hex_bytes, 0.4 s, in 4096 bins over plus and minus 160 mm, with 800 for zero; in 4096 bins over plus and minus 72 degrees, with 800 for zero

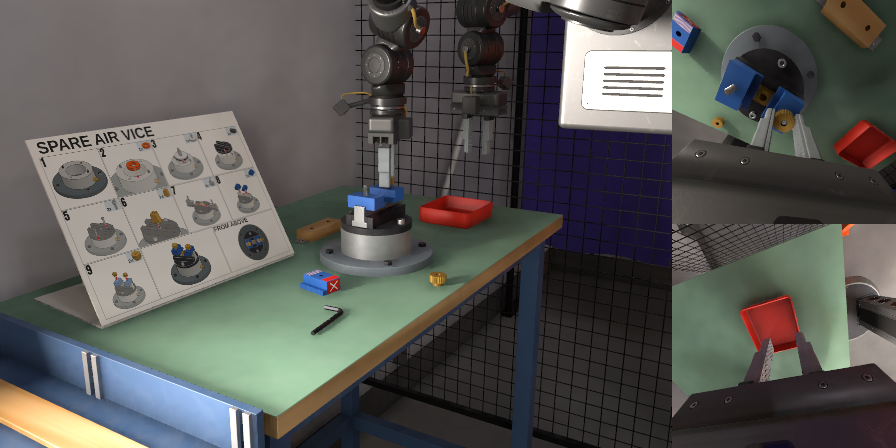R 301 266 1525, 0 100 0, 78 0 -62, 32. L 90 282 1300, 0 100 0, 27 0 96, 26. Base. Camera 427, 0 27 96, 100 2 0

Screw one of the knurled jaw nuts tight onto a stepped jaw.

800800800800800800B538008008008008008009FE800800800
